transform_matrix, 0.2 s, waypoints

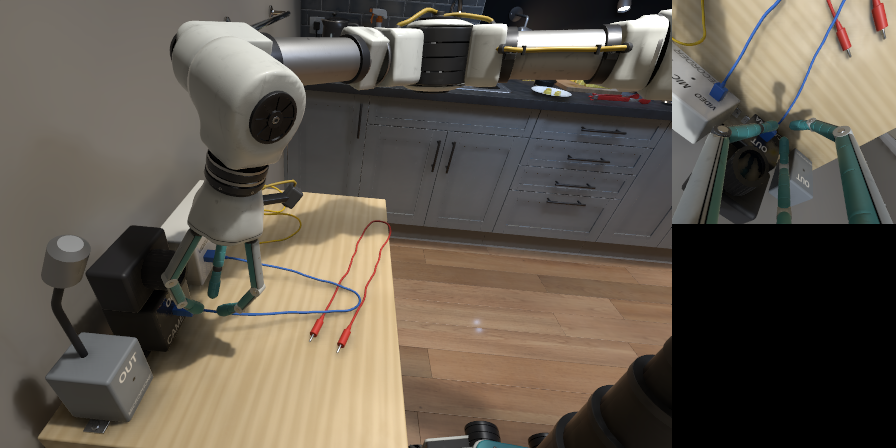R 674 38 74, 27 0 -96, -28 96 -8, 20, tips 0 -17 200, 14 8 200, -14 8 199. Camera 481 338 445, 9 -81 -58, -99 -15 6
matrix: -0.920 -0.284 0.269 0.674 -0.296 0.955 -0.005 0.038 -0.256 -0.084 -0.963 0.074; gripper: 0.020; thumb: 0.000 -0.017 0.200; index: 0.014 0.008 0.200; middle: -0.014 0.008 0.199

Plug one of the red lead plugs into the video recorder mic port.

matrix: -0.831 -0.516 0.207 0.631 -0.528 0.849 -0.004 0.025 -0.174 -0.112 -0.978 0.077; thumb: 0.000 -0.016 0.199
